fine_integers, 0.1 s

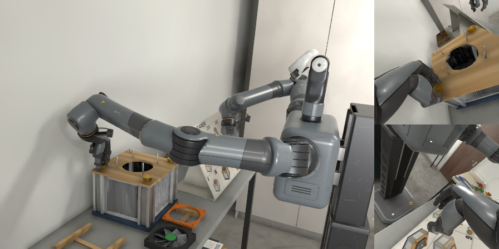R 337 -195 135, 0 0 -100, -34 94 0, 44, tips 17 16 123, 26 77 124, 6 77 124, -13 40 66. L 701 218 197, 1 -1 -100, -19 98 -1, 21, tips 16 -27 124, 25 -66 125, 6 -64 124, -14 -42 56. Base. Camera 61 1182 697, 32 -90 -29, -94 -35 6
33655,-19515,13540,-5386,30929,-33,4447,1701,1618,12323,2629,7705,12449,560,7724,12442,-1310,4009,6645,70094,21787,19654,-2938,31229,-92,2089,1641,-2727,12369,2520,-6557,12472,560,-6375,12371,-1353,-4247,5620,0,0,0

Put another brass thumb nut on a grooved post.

33687,-19523,13542,-5382,30929,-35,4472,1626,1626,12323,2646,7685,12447,560,7731,12438,-1332,4024,6578,70014,21793,19535,-2930,31247,-60,580,1727,-3900,12085,2416,-5704,12238,560,-6160,12333,-1332,-4178,5684,-1,0,-4
